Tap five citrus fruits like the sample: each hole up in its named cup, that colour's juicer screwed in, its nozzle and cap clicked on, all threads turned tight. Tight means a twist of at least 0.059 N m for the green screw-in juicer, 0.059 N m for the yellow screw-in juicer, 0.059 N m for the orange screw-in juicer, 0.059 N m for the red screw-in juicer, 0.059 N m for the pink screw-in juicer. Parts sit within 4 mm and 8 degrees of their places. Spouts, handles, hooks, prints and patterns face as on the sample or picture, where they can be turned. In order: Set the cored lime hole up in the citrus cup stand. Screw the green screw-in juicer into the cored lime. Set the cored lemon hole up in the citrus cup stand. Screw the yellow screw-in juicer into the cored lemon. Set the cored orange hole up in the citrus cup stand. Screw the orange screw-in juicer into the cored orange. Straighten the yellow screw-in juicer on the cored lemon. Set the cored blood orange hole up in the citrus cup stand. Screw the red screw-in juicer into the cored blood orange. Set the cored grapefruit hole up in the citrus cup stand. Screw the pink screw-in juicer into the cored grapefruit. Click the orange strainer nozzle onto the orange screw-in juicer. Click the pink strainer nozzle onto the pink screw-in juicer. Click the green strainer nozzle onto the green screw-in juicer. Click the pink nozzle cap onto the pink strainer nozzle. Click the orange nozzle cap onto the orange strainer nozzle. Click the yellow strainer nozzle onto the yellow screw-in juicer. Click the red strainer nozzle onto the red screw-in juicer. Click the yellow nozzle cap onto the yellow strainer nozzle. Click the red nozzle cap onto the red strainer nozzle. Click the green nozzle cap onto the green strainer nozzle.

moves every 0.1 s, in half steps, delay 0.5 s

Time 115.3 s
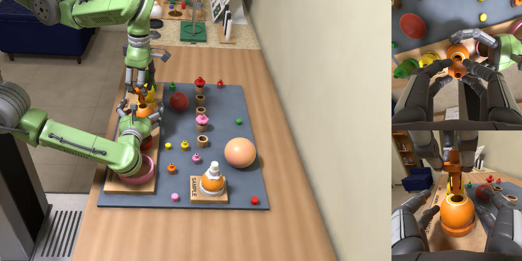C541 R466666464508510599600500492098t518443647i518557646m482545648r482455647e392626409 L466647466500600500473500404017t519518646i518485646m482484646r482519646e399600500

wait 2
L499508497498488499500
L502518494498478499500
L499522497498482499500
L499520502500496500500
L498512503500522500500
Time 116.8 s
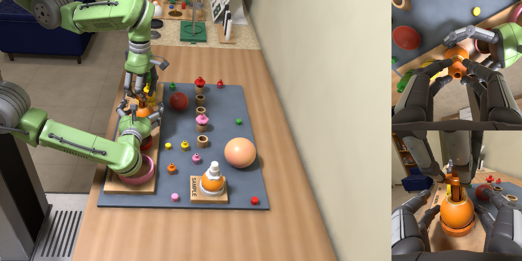C541 R466665464508510599600500492098t518443647i518557646m482541649r482458649e392626409 L466652465500600499446499416017t519517646i518485646m482484646r482518645e399603500

L497506501501610498500
L497506501500610500500
L499504502501610498500
L499506502501610498500
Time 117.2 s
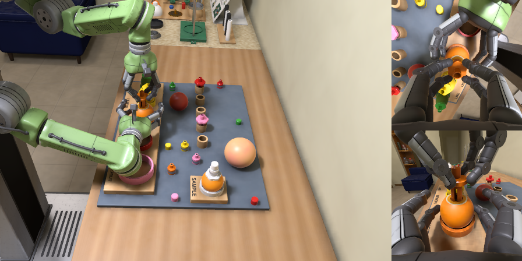C541 R466666464508510599600500492098t518443647i518557646m482541649r482458649e392626409 L466652465500600499402500478017t519517646i518485646m482484646r482518645e400606500

L497506501501610498500
L497506501500610500500e500508500
L499506502500610500500
L499504502501610498500
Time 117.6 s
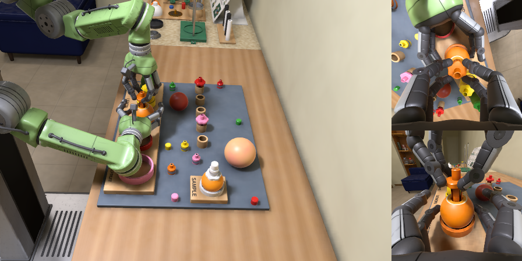C541 R466666464508510599600500492098t518443647i518557646m482541649r482458649e392626409 L467653465500600499415500552017t519517646i518485646m482484646r482518645e400610499

L497506501501610498500e498508499
L497506501501608498500e497500501
Re497502501 L499506502500608500500
L497506501500610500500e500506500
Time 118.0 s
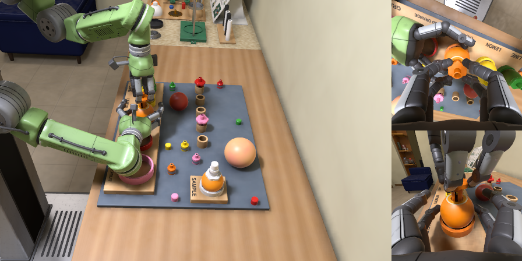C541 R466665464508510599600500492098t518443647i518557646m482542649r482459649e392626409 L466654465500600499476501597017t519517646i518485646m482484646r482518645e401613499

Re496504499 L497506501500610500500
L499506502500610500500i501516494m501515494r501484494e497502501
Re497504501 L499506502498608499500e497498501
L497506501498610499500
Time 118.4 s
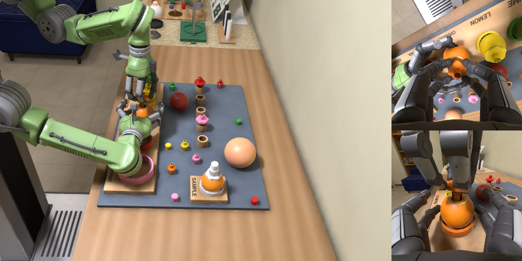C541 R466665464508510599600500492098t518443647i518557646m482542649r482459649e393625409 L467655465500600500551500586017t519517646i518485646m482484646r482518645e401613499

L497506501501610498500e500506500
L497504501501608498500
L497506501500606500500e501506498
L497504501500592500500
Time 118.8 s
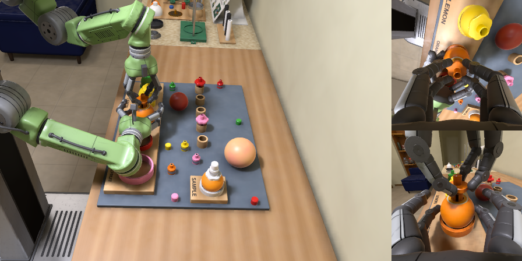C541 R466665464508510599600500492098t518443647i518557646m482542649r482459649e392626409 L467655465500600500597500525017t519517645i518484646m482484646r482518645e401615499

L497504501500572500500
L499502502500540500500
L499502502500516500500
hold
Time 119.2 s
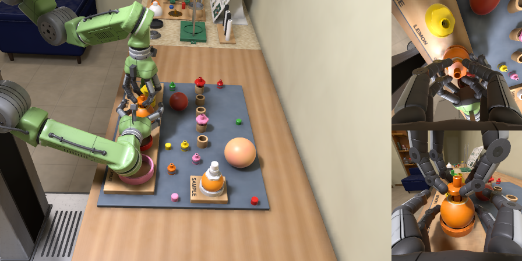C541 R466666464508510599600500492098t518443647i518557646m482542649r482459649e392626409 L466656465501600500591499459017t519517645i518484646m482484646r482518645e401615499

hold
L497498501t499493497i501513495m501512496r501488496
L497496501t500498499i500504499m500504499r500496499
Lt500501500i500499500m500499500r500501500
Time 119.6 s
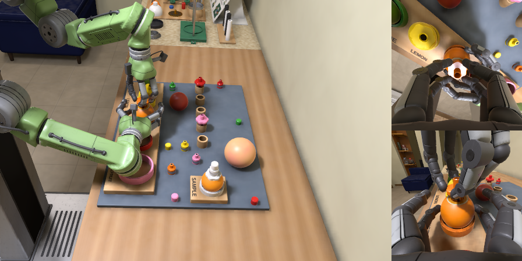C541 R466666464508510599600500492098t518443647i518557646m482542649r482459649e392626409 L467656465500600500558499419017t519517645i518484646m482484646r482518645e401617499

Lt500501500i500499500m500499500r500501500
Lt500502500i500499500m500499500r500502500
L499496502500496500500t500502500i500498500m500498500r500502500
L499498502500476500500t500506500i500493499m500494499r500506500
L498498499500452500500t499506501i500491500m500492500r500507501
L498500499500426500500i500493500m500493500r500505501
L497498501500408500500m500497501r500501501
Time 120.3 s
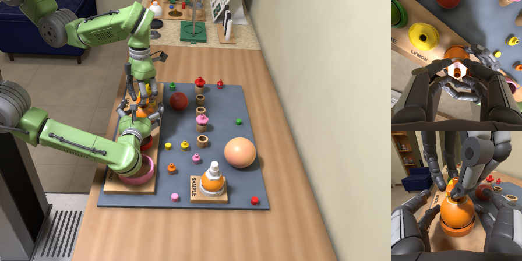C541 R466666464508510599600500492098t518443647i518557646m482542649r482459649e392626409 L466656465500600500558499418020t519518646i518482647m482482646r482520646e401617499

L497500501499398502500i500499500
L497498501499396502500
L499500502500396500500
L499500502500396500500
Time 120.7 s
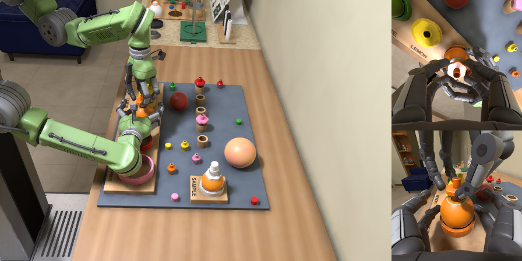C541 R466666464508510599600500492098t518443647i518557646m482542649r482459649e392626409 L467656465500600500571500429031t519524646i518477646m482477646r482524646e401616499

L498498499500396500500
L497498501500394500500
L497498501500396500500
L497500501500396500500
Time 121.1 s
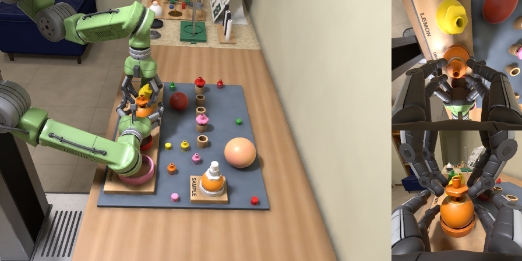C541 R466666464508510599600500492098t518443647i518557646m482541649r482459649e392626409 L466656465500600500600500491036t518526647i518474647m482474647r482526647e400612499

L499500502500396500500e500492500
L497500501500396500500e500502500
L499498502498396499500e500504500
L500498500498394499500
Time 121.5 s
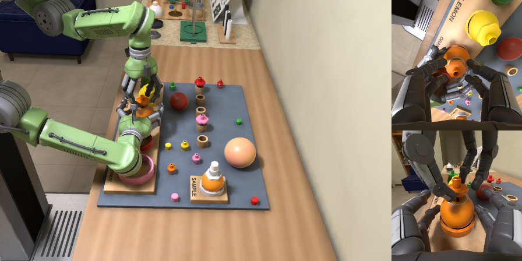C541 R466666464508510599600500492098t518443647i518557646m482541649r482459649e392626409 L467656465500600500579500562036t518526647i518474647m482474647r482526647e399608500

Re500498500 L497500501499396502500e503502499
L497498501499396502500
Re500498500 L499498502500396500500e501504498
L497498501500394500500
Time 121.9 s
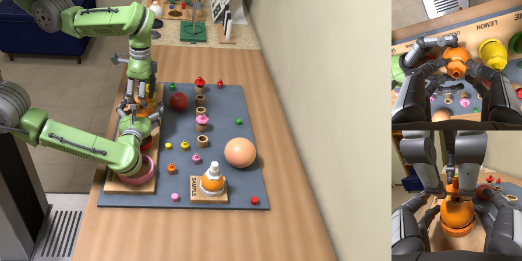C541 R466666464508510599600500492098t518443647i518557646m482541649r482459649e392626409 L466656465500600500516500599036t518526647i518474647m482474647r482526647e399606500

L497500501500394500500
L498498499500398500500
L497500501500412500500
L499498502500432500500
